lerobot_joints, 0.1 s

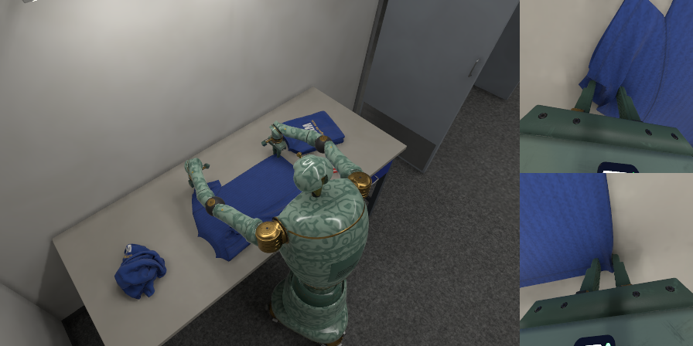R joints 99 15 -96 43 -118 98 81, 678 -183 815, 0 0 -100, 99 13 0, 23. L joints 91 24 -69 36 105 -109 -38, 683 325 815, 0 1 -100, -99 -13 0, 38. Torso joints 217. Base. Camera -469 607 2342, 55 -32 -77, -53 -85 -3
{"right_j1.pos": 98.8, "right_j2.pos": 14.8, "right_j3.pos": -96.1, "right_j4.pos": 43.0, "right_j5.pos": -117.6, "right_j6.pos": 97.9, "right_j7.pos": 80.7, "right_grip.pos": 21, "left_j1.pos": 90.6, "left_j2.pos": 24.3, "left_j3.pos": -69.1, "left_j4.pos": 36.2, "left_j5.pos": 105.0, "left_j6.pos": -108.6, "left_j7.pos": -38.0, "left_grip.pos": 35, "t1.pos": 216.8, "forward.pos": 0.0, "left.pos": 0.0, "turn_left.pos": 0.0}

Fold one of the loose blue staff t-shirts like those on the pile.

{"right_j1.pos": 98.7, "right_j2.pos": 15.8, "right_j3.pos": -95.9, "right_j4.pos": 45.2, "right_j5.pos": -117.9, "right_j6.pos": 97.2, "right_j7.pos": 82.2, "right_grip.pos": 16, "left_j1.pos": 89.7, "left_j2.pos": 26.1, "left_j3.pos": -68.9, "left_j4.pos": 39.8, "left_j5.pos": 105.8, "left_j6.pos": -109.1, "left_j7.pos": -36.0, "left_grip.pos": 26, "t1.pos": 216.7, "forward.pos": 0.1, "left.pos": 0.0, "turn_left.pos": 0.0}
